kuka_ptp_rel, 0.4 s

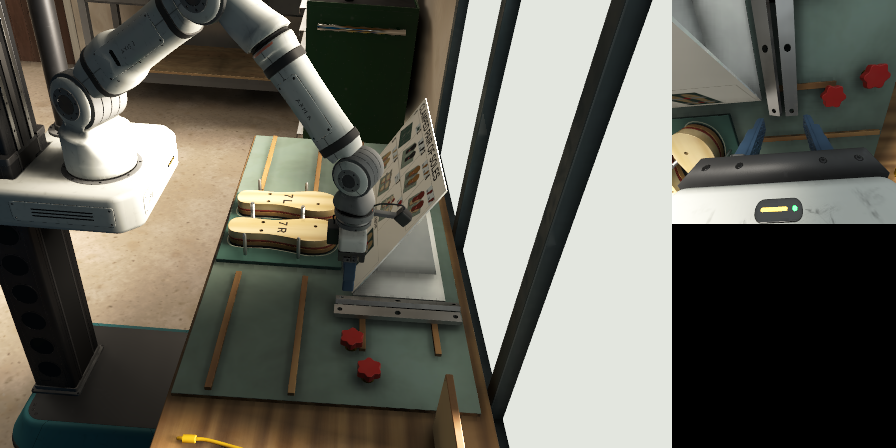R joints 23 46 92 1 43 -24, 603 -229 106, 0 1 -100, 1 -100 -1, 54. Torso joints 536. Base. Camera 578 -1077 811, -1 82 -57, 100 5 6

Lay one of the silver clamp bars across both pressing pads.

PTP_REL {A1 -1.13, A2 11.21, A3 -21.89, A4 -0.07, A5 10.65, A6 1.25}
